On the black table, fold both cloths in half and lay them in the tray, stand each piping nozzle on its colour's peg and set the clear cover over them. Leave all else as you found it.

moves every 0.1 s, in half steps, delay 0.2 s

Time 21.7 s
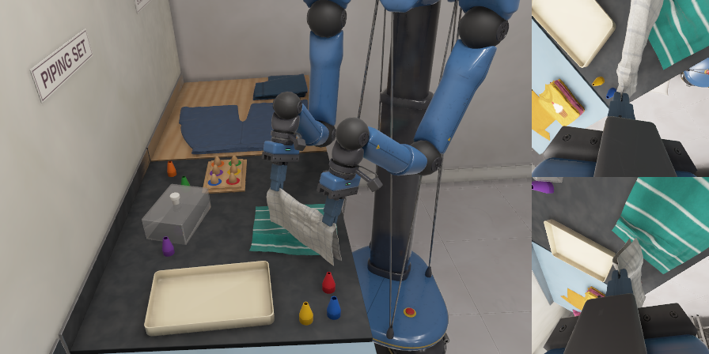C532 R494677510482591464575537555003e533673587 L526677470476595482575530559002e596662519

hold
hold
hold
hold
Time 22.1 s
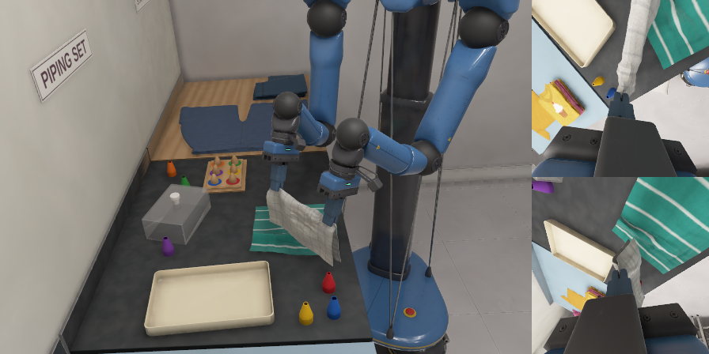C532 R494677510482591464575537555003e533673587 L526677470476595482575530559002e596662519

hold
hold
hold
hold
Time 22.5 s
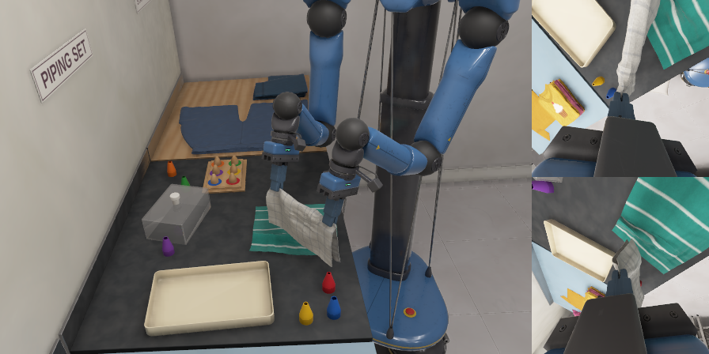C532 R494677510482591464575537555003e533673587 L526677470476595483575530559002e596662519

R482498484500494504500 L491498491501494502500
R463496467500488509500 L481496482503486505500
R445496448500482513500 L470494474503480507500
R432496434499478518500 L463496467504476509500
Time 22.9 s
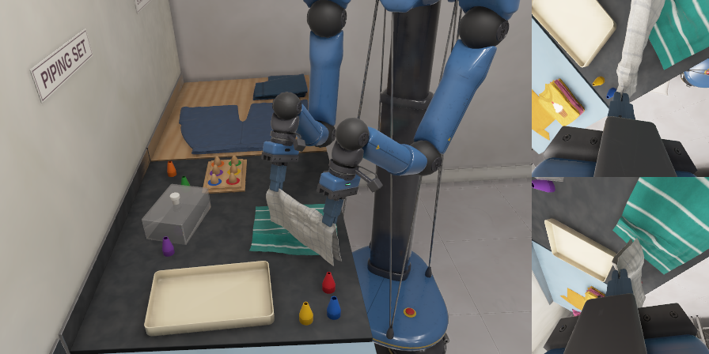C532 R493676509481591463573538556003e533673586 L526676469476595482574530561002e596662519

R425496429498476521500 L457496465503474512500
R427496428497476521500 L458496466503474512500
R429496427497476521500 L459496468503474512500
R429496427497478521500 L457496469504474514500
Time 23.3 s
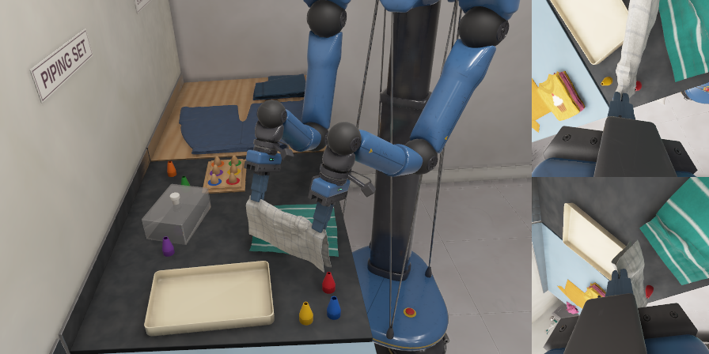C532 R479676495476589460559546567003e526670575 L518676462473594481560533573002e591658515

R431494426496478524500 L455498470504474514500
R431494426497476523500 L454498471504474514500
R432494423499476522500 L453494469504474514500
R434494423499478522500 L451492470504476514500
